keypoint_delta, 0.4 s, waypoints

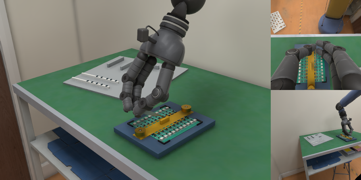R -14 329 637, -47 82 -33, -59 -1 81, 0, tips 0 -10 176, 15 9 178, -15 10 178. Camera 1189, -2 41 91, 100 5 0

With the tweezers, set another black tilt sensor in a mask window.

R501500502501500499501500499t500513495i500489495m500490496
